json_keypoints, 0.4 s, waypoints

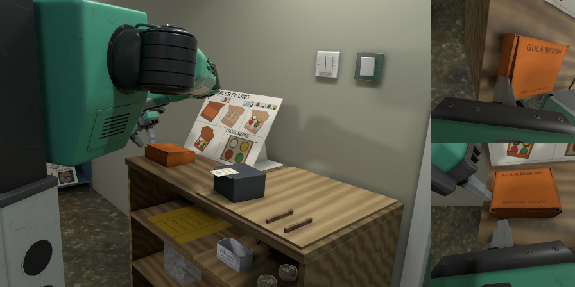R 584 157 873, 67 -21 -72, -30 -95 0, 0. L 682 161 852, -20 -38 -90, -42 -80 43, 0. Base. Camera -553 -598 1216, 90 35 -24, 37 -93 3
{"right": {"points": [504.4, 182.2, 958.4, 587.3, 166.5, 872.5, 581.3, 147.5, 872.5]}, "left": {"points": [706.2, 206.2, 960.3, 677.9, 152.7, 856.2, 686.2, 168.8, 847.6]}, "base": [0.0, 0.0, 0.000]}

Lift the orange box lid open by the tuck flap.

{"right": {"points": [518.3, 175.6, 941.7, 601.2, 159.9, 855.7, 595.1, 140.8, 855.7]}, "left": {"points": [705.9, 205.7, 954.7, 677.6, 153.1, 850.2, 685.9, 169.2, 841.7]}, "base": [0.1, 0.0, 0.000]}
